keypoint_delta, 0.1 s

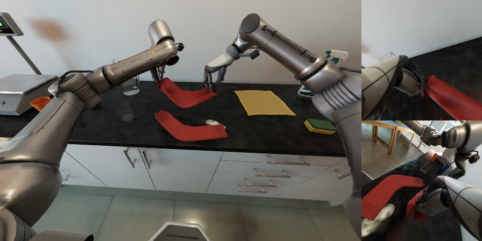R 147 280 519, 0 100 -1, -100 0 -4, 0, tips 17 41 135, 25 55 136, 7 54 136, -11 51 132. L -112 282 628, -1 100 0, 49 0 -87, 0, tips 18 -47 132, 25 -61 135, 6 -57 134, -11 -56 131. Base. Head 5 43. Camera 583, 0 69 73, 100 0 0

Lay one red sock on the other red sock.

R498494451496500488496499488t502518493i498489496m499495498r500500500 L497492451498499484493500492t500492497i499508497m500500500r500500500 B500500500 E500500
